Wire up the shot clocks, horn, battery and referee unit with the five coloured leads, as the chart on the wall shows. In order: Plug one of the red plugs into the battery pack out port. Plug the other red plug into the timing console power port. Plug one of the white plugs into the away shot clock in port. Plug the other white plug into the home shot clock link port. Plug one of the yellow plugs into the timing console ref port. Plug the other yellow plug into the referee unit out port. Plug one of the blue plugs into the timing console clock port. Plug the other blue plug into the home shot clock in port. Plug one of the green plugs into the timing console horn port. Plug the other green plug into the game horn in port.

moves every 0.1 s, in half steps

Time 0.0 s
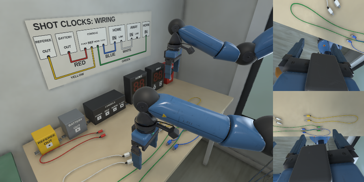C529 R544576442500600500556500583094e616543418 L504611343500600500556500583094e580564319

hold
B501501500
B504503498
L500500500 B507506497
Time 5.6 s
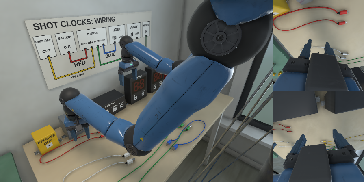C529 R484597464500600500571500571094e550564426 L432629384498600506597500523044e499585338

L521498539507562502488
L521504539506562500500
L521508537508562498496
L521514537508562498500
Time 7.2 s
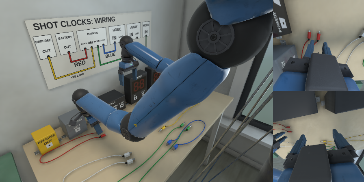C529 R484597464500600500571500571094e550564426 L445640405518598511554500416031e496580348

L503512503
L510526505
L515540506
L513546506
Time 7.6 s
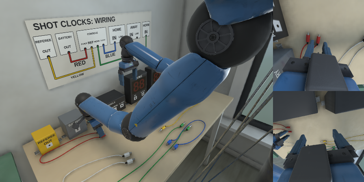C529 R484597464500600500571500571094e550564426 L447647407518598511554499416031e497580348

L508540506
L503528503
L500514500
hold
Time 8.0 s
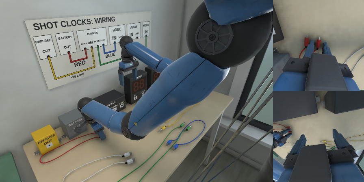C529 R484597464500600500571500571094e550564426 L447652407518598511554500416031e496580349

hold
L502498499500500500469
hold
hold
hold
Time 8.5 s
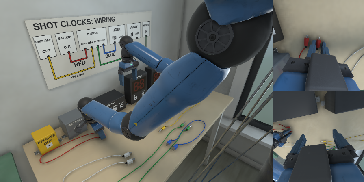C529 R484597464500600500571500571094e550564426 L447652407518598511554500416015e497580349

hold
hold
hold
hold
L497486497
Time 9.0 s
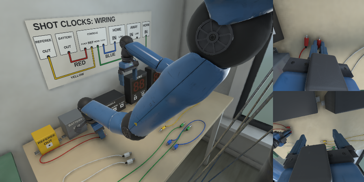C529 R484597464500600500571500571094e550564426 L447652407518598511554500416012e497580349

L492468496500496500500
L485450492500480500500
L478438490500462500500
L476442491500448500500
